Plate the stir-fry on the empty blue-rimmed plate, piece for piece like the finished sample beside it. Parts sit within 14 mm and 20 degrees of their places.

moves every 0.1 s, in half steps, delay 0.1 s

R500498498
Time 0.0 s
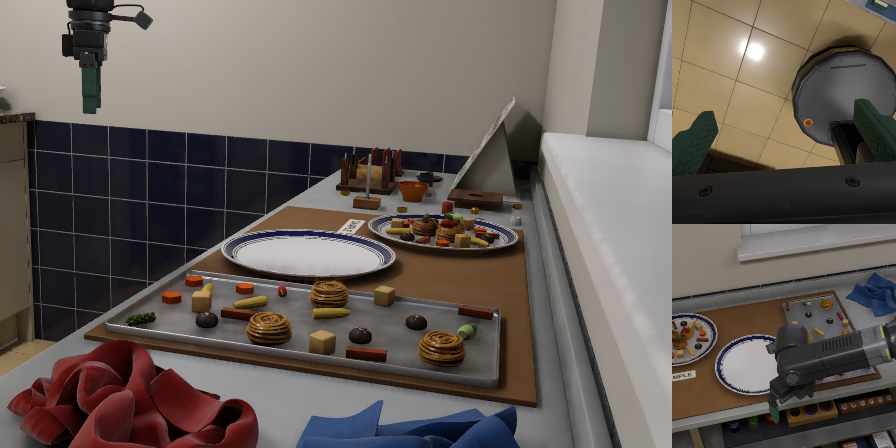C512 R398526566500600500524500403110e347423503

B501501497
B502505490
B504511479
B507516468
B509520459
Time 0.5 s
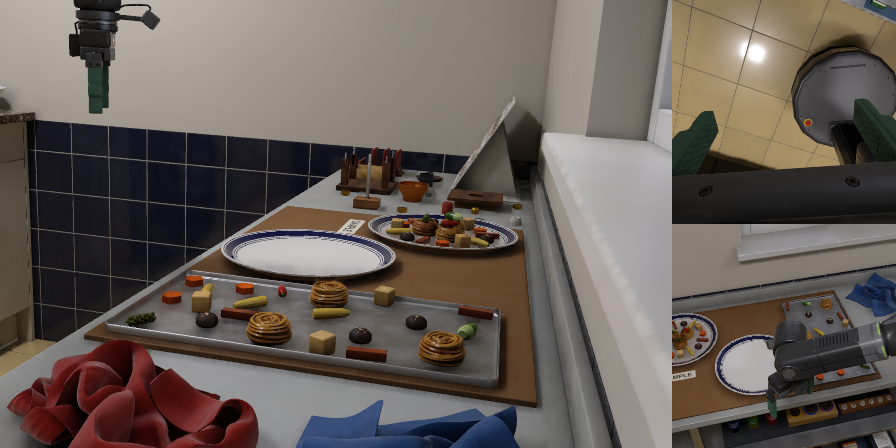C512 R403525565500600500520500402110e348423504

B511524450
B513528442
B515532435
B516534429
B517536424
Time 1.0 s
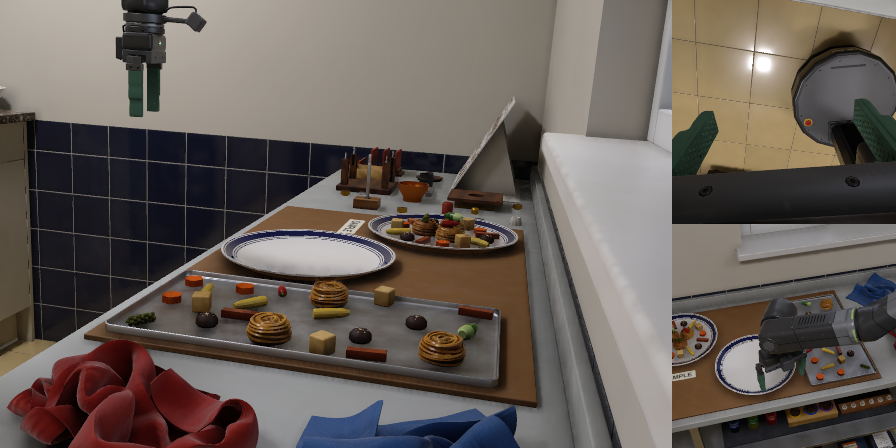C512 R425526561500600500499500400110e358423512

B518537422
B519538420
B519538420
B518538421
R498500498 B518536424
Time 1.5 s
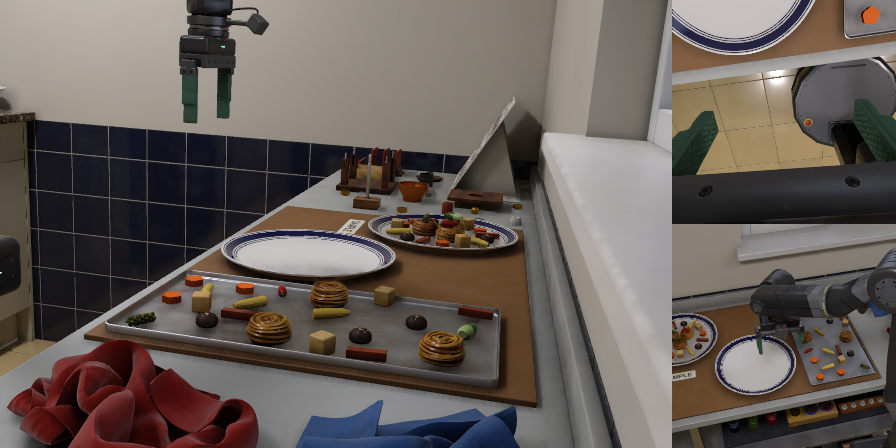C512 R453526548500600500469500405110e374423520

B517534428
B515532434
B513529441
B511525448
B509521456
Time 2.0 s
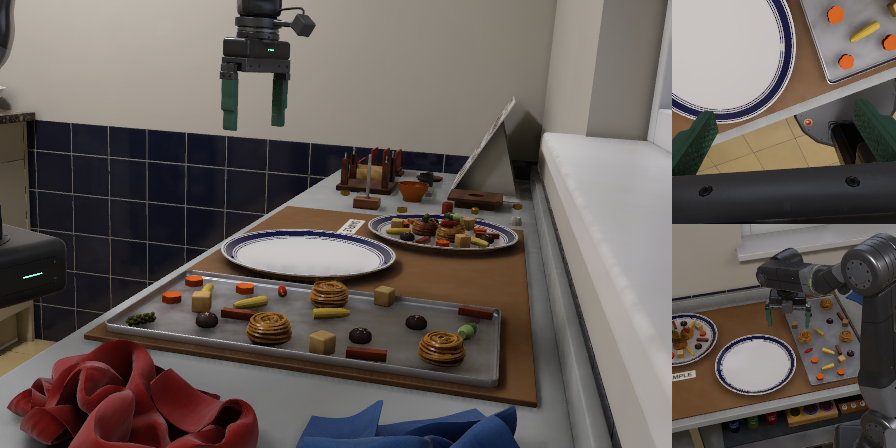C512 R473526530500600500447500416110e390423523

B507516466
B505511477
B503506487
hold
hold
